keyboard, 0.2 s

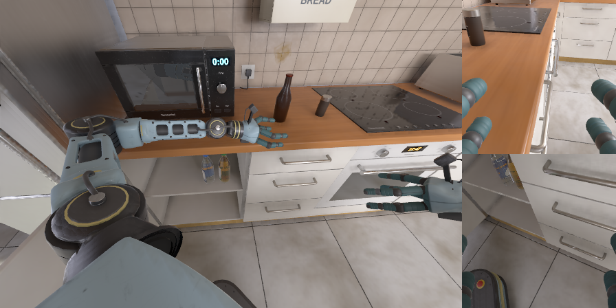R 404 359 240, -54 63 56, 81 21 55, 112, tips 19 -66 131, 19 66 131, -19 66 131, -19 -66 131. L 159 321 459, 95 21 21, 22 -1 -98, 83, tips 19 50 131, 19 -50 131, -19 -50 131, -19 50 131. Head 40 43. Camera 1242, 0 68 73, 100 0 0

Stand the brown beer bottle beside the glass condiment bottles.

L> a10 r8 w45 q5
